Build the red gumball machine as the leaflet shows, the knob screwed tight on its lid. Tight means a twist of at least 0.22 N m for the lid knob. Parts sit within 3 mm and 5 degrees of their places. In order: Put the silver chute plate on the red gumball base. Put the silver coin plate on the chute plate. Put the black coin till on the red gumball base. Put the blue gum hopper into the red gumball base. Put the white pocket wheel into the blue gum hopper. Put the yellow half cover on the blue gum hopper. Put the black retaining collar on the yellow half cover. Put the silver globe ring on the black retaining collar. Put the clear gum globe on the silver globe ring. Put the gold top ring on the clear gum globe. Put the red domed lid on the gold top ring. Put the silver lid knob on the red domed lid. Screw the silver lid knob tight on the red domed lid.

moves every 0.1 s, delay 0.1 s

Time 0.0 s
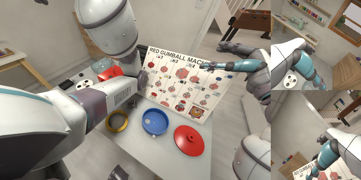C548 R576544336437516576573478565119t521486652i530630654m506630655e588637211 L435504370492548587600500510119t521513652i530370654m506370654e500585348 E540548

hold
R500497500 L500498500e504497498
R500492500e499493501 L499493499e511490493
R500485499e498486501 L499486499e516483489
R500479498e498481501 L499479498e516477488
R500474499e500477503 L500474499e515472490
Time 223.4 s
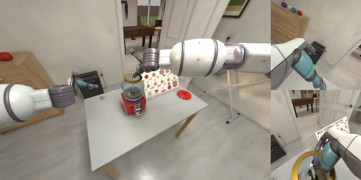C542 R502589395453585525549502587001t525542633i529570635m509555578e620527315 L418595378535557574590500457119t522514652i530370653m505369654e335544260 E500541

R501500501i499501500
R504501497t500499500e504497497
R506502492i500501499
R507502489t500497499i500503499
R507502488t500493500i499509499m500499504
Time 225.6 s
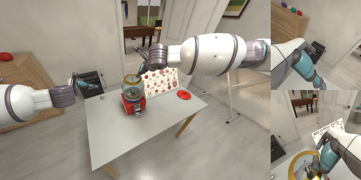C541 R508581388453585525549502587012t524535633i526582635m509555593e628523309 L418596378535557574590500457119t522514652i530370653m505369654e335545260 E500541

hold
hold
hold
Rt500499502i500501503
Rt500491510i497511512
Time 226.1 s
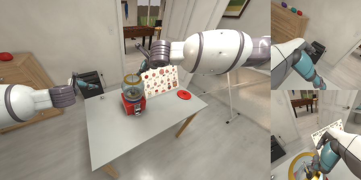C542 R508579387453585524549502587013t524535633i526582636m509555593e628522308 L418596378535557574590500457119t522514652i530370653m505369654e335545260 E500541

Rt501476519i496529519
Rt501464518i496540514
Rt499464510i499534506
Rt498474501i500517500
Rt497487498i501508499
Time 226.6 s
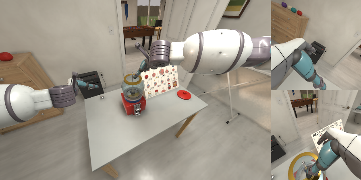C542 R508579387453585524549502587078t524493654i522627653m509555593e628522308 L418596378535557574590500457119t522514652i530370653m505369654e335545260 E500541

Rt498493498i500503499
hold
hold
hold
hold
R514497503501502501500t500506501i500499500e509499492
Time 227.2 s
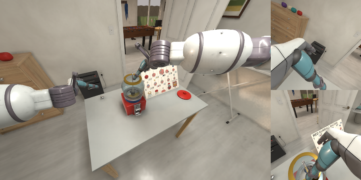C542 R508579387453585524549502587084t522486652i522626654m509555593e628522308 L418596378535557574590500457119t522514652i530370653m505369654e335545260 E500541

R530495506502505502500t500509502i500496501e520500483
R544495507503506504500t500512501i500493500e528506475
R551497508504507505500t499511500i499493499e532509470
R555501509505508505500t499511500i499493499e533513468
R554506509505508504500t500511500i500492499e529516468
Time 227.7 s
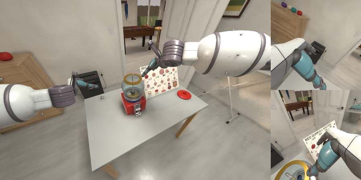C541 R528576391451580534557501582065t522500653i521615655m509555593e642525295 L418595378535557574590500457119t522514652i530370653m505369654e335544260 E500541

R552512509505508504500t500511500i500491500e527518469
R551516508505508505500t500512500i500490500e525517469
R551520508504508505500t500511500i500489500e521518471
R550522508504508504500t500510500i500489500e519519473
R549524508505508504500t500503500i500494500e516517474 Le500497501
